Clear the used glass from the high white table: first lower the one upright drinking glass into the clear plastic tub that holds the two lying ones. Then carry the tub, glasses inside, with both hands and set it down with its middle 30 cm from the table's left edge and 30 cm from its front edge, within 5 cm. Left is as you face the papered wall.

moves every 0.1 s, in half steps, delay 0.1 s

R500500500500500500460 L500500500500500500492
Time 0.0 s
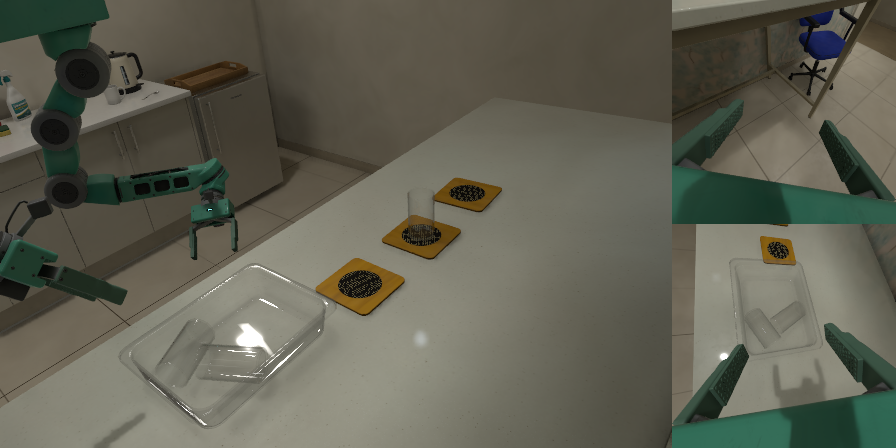C532 R404615397562574527571462441104e302606439 L401690529508553416401514500104e307641553

R500502500494494498460 L504490500504504492500
R500504500484486495460 L510474497507512478500
R502506498467472490500 L518450497513522455500
R504510498453458487460 L526428497518534435500
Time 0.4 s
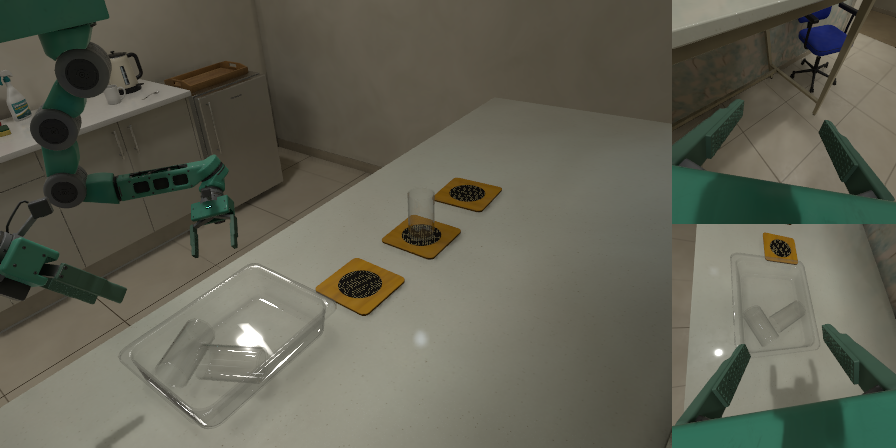C532 R404616396562574526574457448094e302607439 L402687529509555417403523505100e307640553

R504512498439446485460 L532410496526542422500
R504512498433440486460 L536402496529548416500
R504512496431436486464 L536402494531550418500
R504514496429434488500 L540404494533552418500
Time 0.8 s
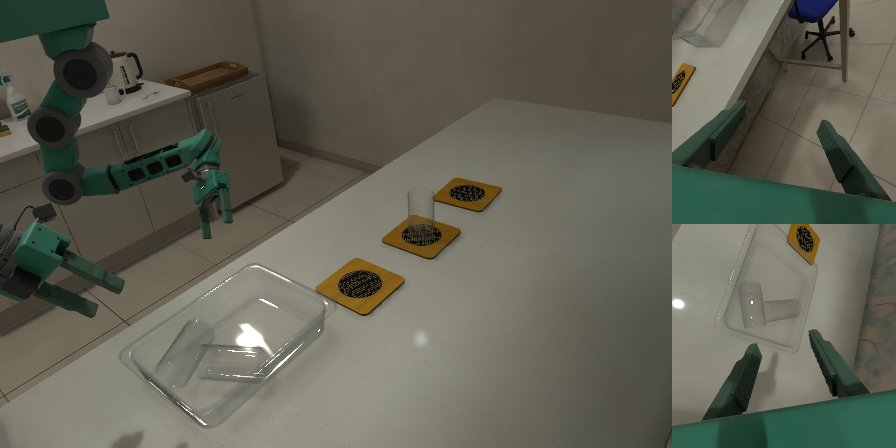C532 R405618396561577517578438500058e302611440 L408669528517563424434565539096e305639556

R506514496429434490500 L544408493536554422500
R504514496429436492500 L548416493536556426500
R504514496430434496500 L555420489540558426500
R504512498432434498500 L559430489542558427500
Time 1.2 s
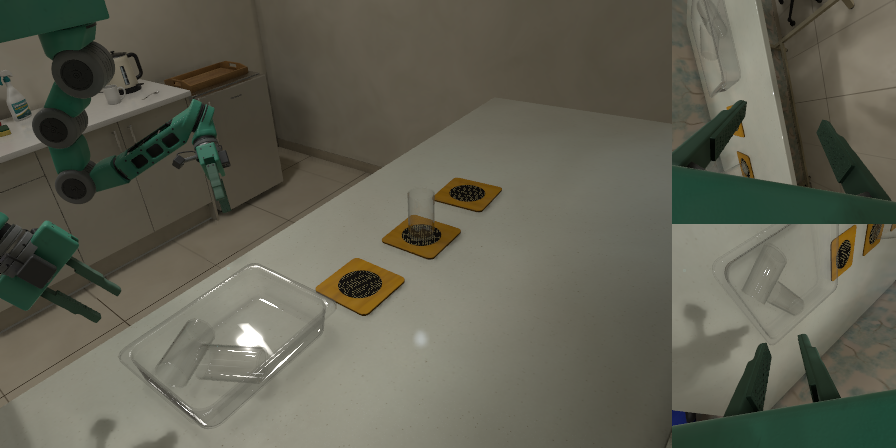C532 R406621395561579507559449562036e303616443 L417651527526570433494570571096e312642561

R504512496430432500500 L567434486544558429500
R504512494430434502500 L573444486544558433500
R504514496430432504500 L579452483548560435500
R504512498430432506500 L587458483550562435500
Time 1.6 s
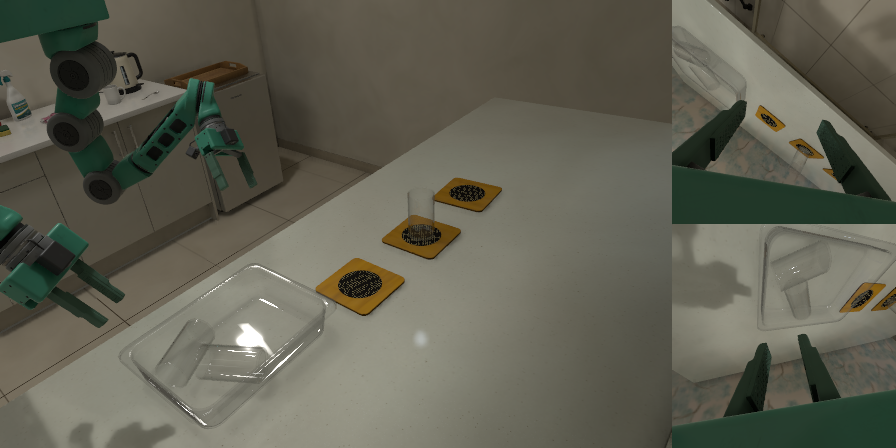C532 R407623394560580496521489597036e303620445 L431638524536574443553534577096e329646564

R504512496432434510500 L593466481553562439500
R504512496433434512500 L599474478555562443500
R504512496433432514500 L607484476557562445500
R504512496433434516500 L613492474559564447500
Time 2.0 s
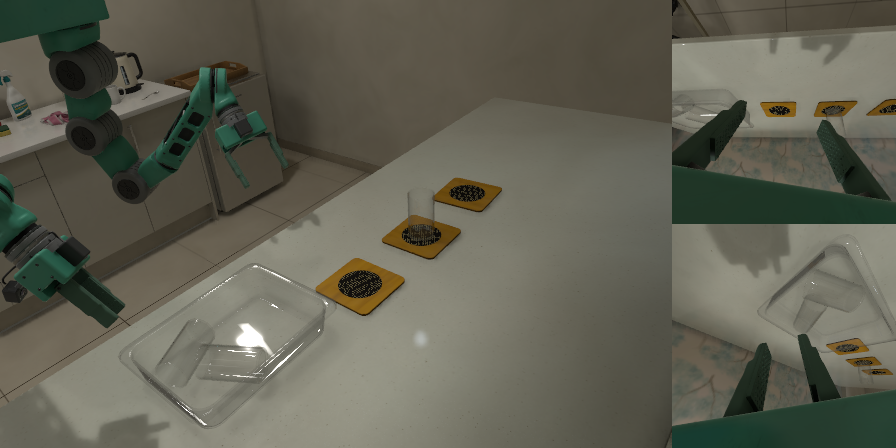C532 R407626393559579486474535590036e303624448 L450632520545577454585479548096e350646562

R504512498431434518500 L619498473561564448500
R504512498431434522500 L625500471563564450500
R502512496433434524500 L623502473565562452500
R504512496433434526500 L621502473567562454500
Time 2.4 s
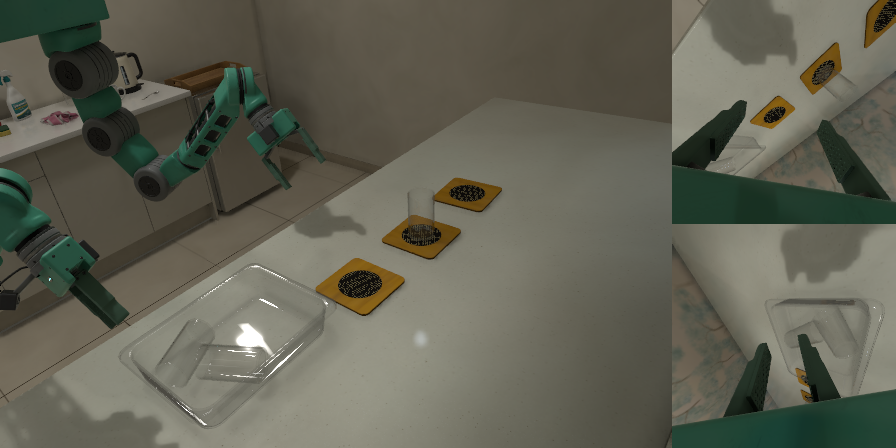C532 R408628393557578475435562544036e303627450 L474631514553577465580441491096e368643557

R504512496433436528500 L621500473568562458500
R504510496434436530500 L621500473570562462500
R504510496436436532500 L623500473572562464500
R502510496434436534500 L623502473576562464500
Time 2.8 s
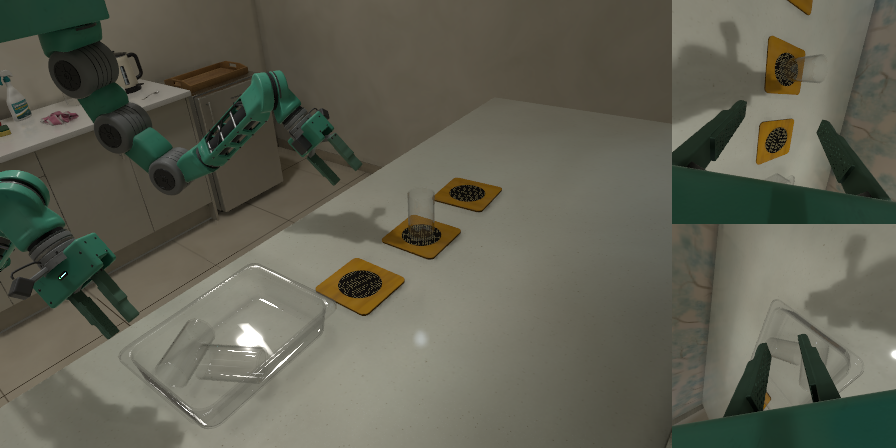C532 R409630392556575465417553482036e302630453 L498631508562575477545442432096e382636550

R504510498438440534500 L619500473576558468500
R504510498442444533500 L613500476575554472500
R502508496450454531500 L599500478565546476500
R502506498463466524500 L573502486549536483500
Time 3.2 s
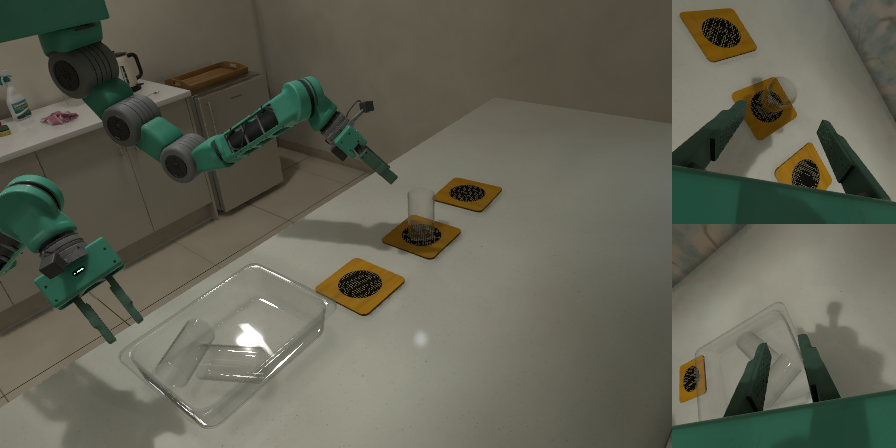C532 R409632391555572457427516434036e301633456 L522630503570571488502482402096e395625543

R500504500479480513500 L542504494527520490500
L518504497512508495500
L504506500
hold
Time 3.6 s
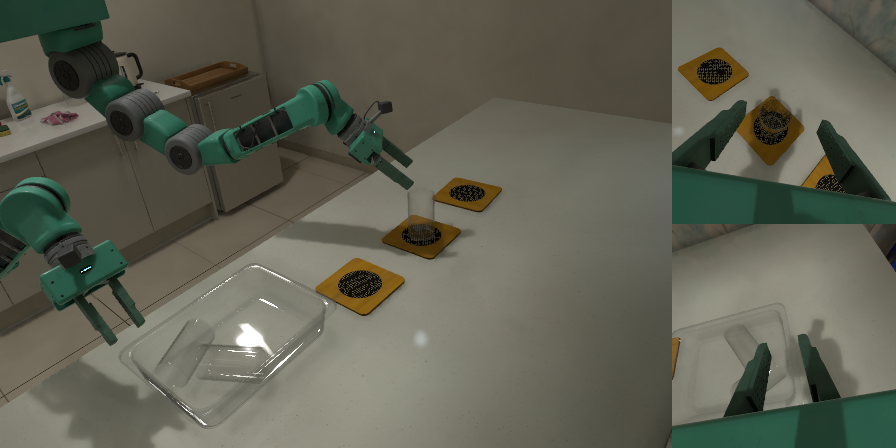C532 R409633391554570454435500424036e300634457 L529630501573568492488500401096e401618540

hold
hold
hold
L500502502
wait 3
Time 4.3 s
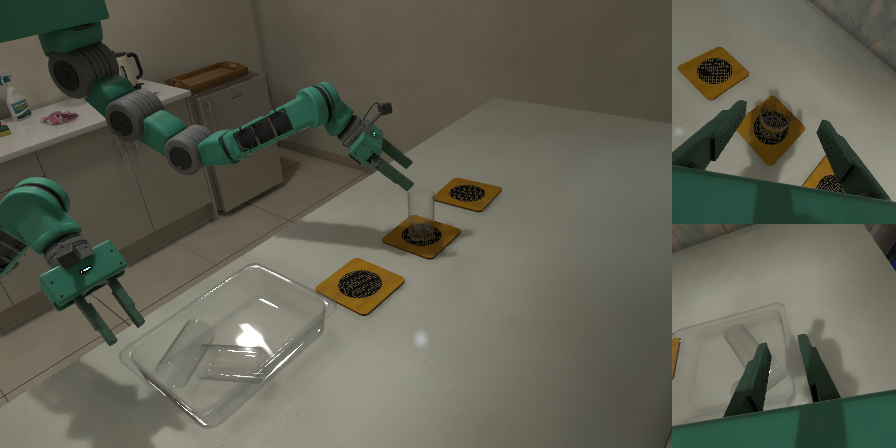C532 R409633391554570454435501424036e300634457 L529630501573568492489500401096e401619540

L508516504500500500492
L516532505
L527554509
L532564506
L536578504
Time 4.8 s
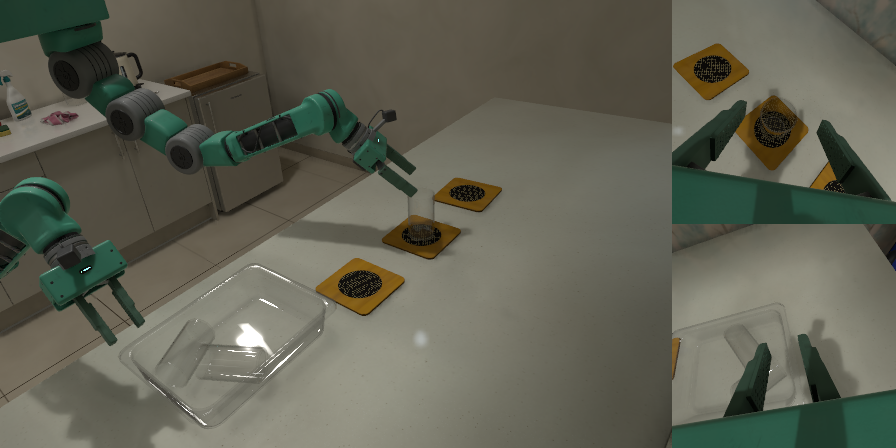C532 R409633391554570454435500424036e300634457 L532636502573568492489500401096e401618540

L534578498
L532568496
L528558496
L520544497
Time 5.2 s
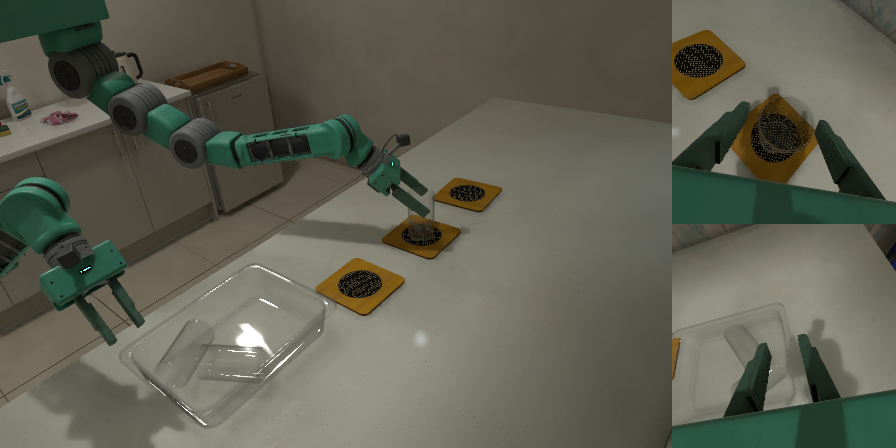C532 R409633391554570454435500424036e300634457 L539651503572568492489500401088e405614540

L512530497
L506516498
hold
hold
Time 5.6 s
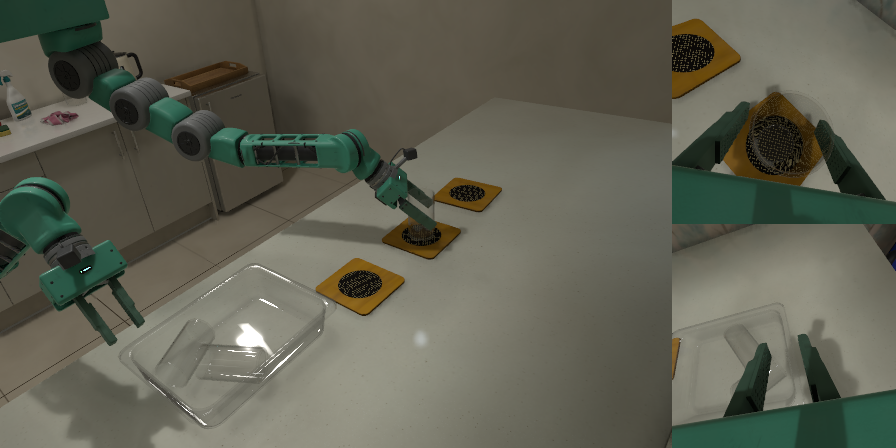C532 R409633391554570454435500424036e300634457 L542658502573568492489500401088e408610540

L500498500500500500460
L500498500500500500460
L500500500500500500460
hold
hold
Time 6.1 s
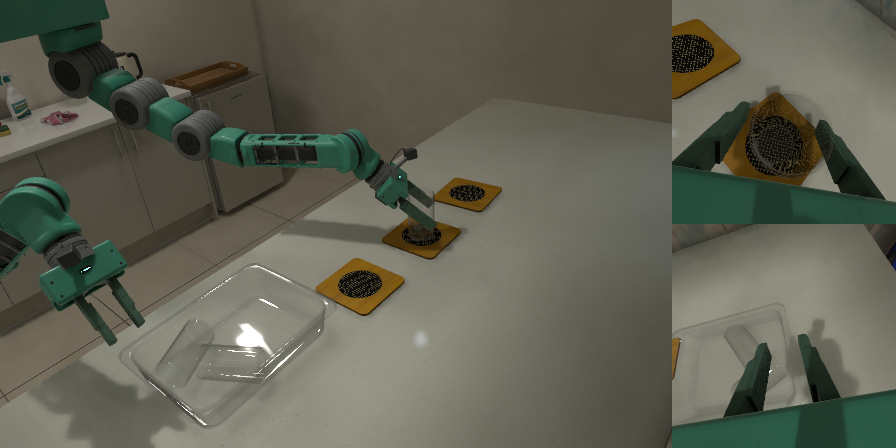C532 R409633391554570454435501424036e300634457 L542658502573568492489500401088e408610540

L502498500500500500460
L502498500500500500460
L500500502500500500460
L500500502500500500460
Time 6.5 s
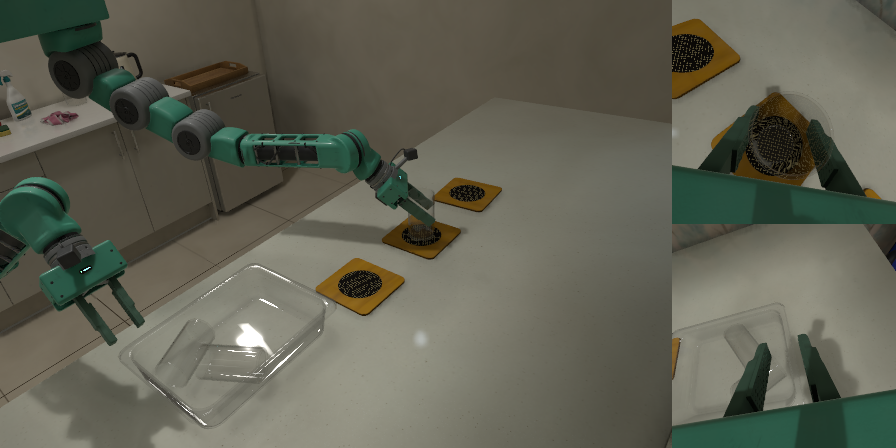C532 R409633391554570454435501424036e300634457 L543658502573568492489500401061e408609540

L500500500500500500490
L500500500500500500490
L500500500500500500490
hold
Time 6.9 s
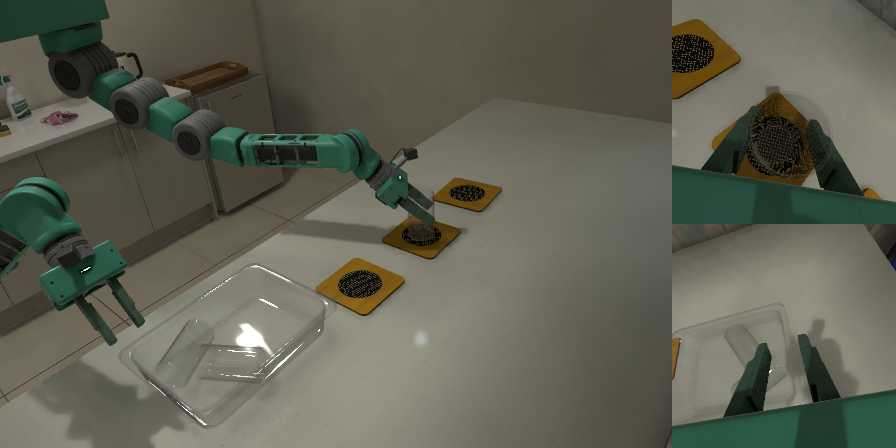C532 R409633391554570454435501424036e300634457 L543658502573568492489500401060e408609540

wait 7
L500498500
hold
hold
L500480498
L500460498
L498432496
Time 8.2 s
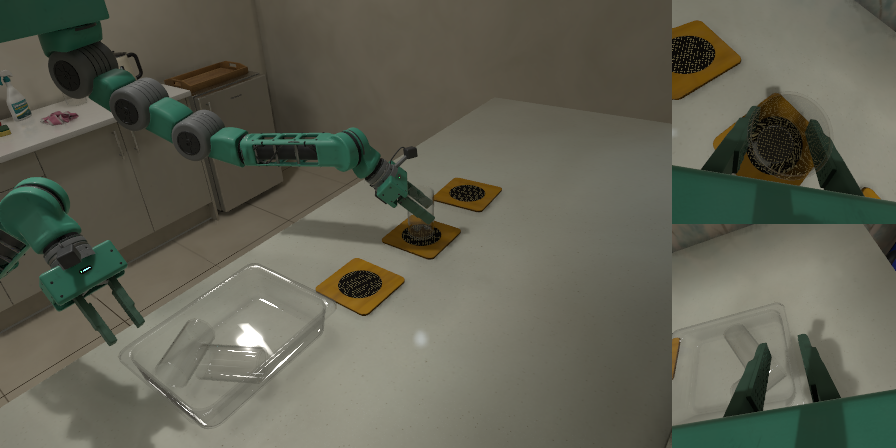C532 R409633391554570454435500424036e300634457 L542654502573568492489500401060e407610540

L492418492500502500500
L475404477500506500500
L458412462500508500500
L435432444500512500500
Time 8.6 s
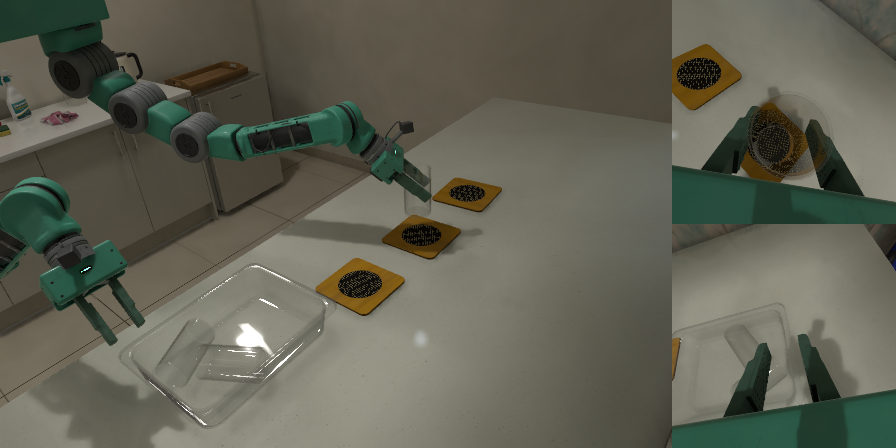C532 R410633391554570454435501424036e300634457 L539639499573568490486500401060e406611539

L422456432500514500500
L414480427500518502500
L409492423500518502500
L407502423500518500500
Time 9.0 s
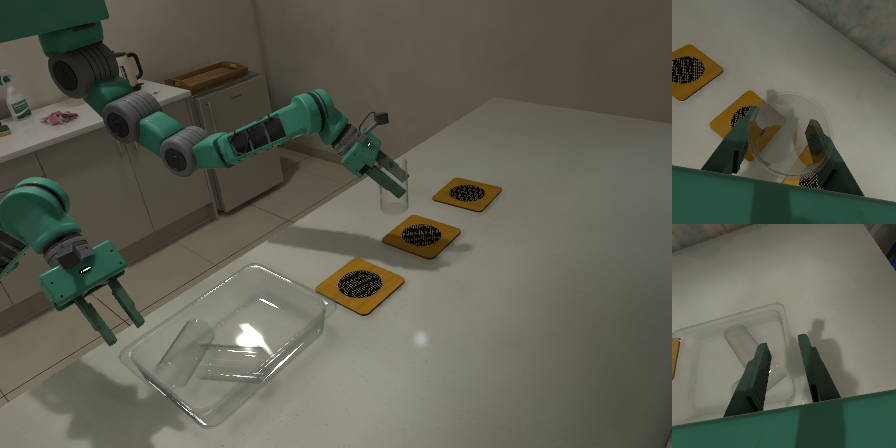C532 R409633391554570454435500424036e300634457 L524631486571568482476500403060e399618536

Re500498500 L407504421500518500500e455544485
Re504506500 L407504421500518500500e475526489
L409502423500518502500
L409502423500518500500
